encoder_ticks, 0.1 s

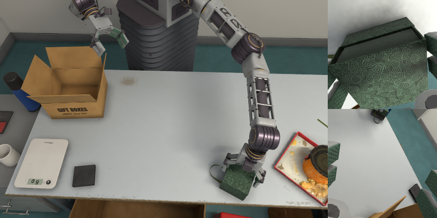R joints 55 7 -51 106 -113 69 -29, 465 239 324, 6 85 -53, 95 12 29, 112. L joints -12 71 24 56 73 -78 -23, 390 888 62, 21 6 -98, -30 95 -1, 112. Torso joints 287. Camera 819 927 968, -38 -43 -82, -74 68 -1
2672,2127,1463,3253,766,2834,1715,112,1916,2859,2326,2687,2884,1164,1788,112,287

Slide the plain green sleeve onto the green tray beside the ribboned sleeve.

2672,2127,1463,3253,766,2834,1715,112,1869,2856,2393,2720,2873,1139,1800,112,287
